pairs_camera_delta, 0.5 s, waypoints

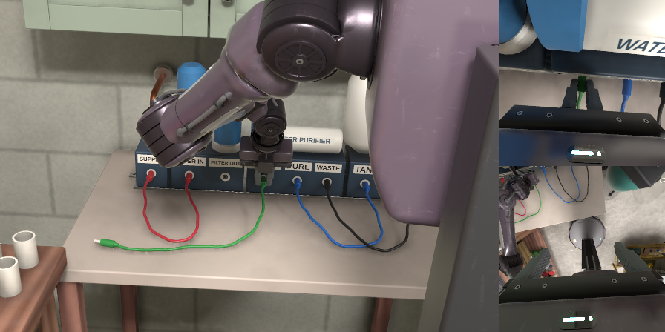R 288 -324 909, -4 90 44, 99 10 -11, 110. L 32 30 1373, -3 62 78, 100 5 0, 13. Base. Camera 686, 4 -90 -44

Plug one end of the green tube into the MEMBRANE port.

R: position x=+0 y=+0 z=-3 rotation rx=+0.1 ry=+0.0 rz=+0.0 | L: position x=+1 y=+0 z=-2 rotation rx=+0.1 ry=+0.0 rz=-0.1 grip=+15 | base forward=-1 left=+0 turn_left=+0.0
